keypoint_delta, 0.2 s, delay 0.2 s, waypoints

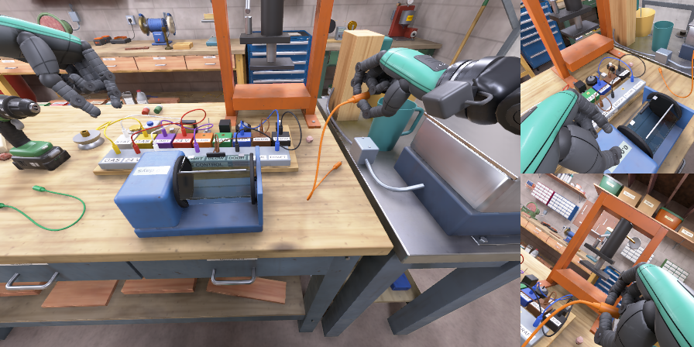R 175 150 373, -29 75 59, -23 -66 72, 2, tips 18 34 106, 19 58 108, 6 44 67, -10 42 59, -21 40 53. L -251 128 317, 43 88 -21, -42 -1 -91, 10, tips 15 -29 124, 15 -65 126, 7 -43 74, -10 -40 66, -22 -39 59. Base. Head 7 34. Camera 408, -1 66 75, 100 1 0

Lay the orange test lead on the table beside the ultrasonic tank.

R509532510505518470504529466t501503499i500497499m500500500r500500499l500500500 L500500500502500504498500496t500500500i500501500m500500500r500500499l501500499 B500500500 E499500
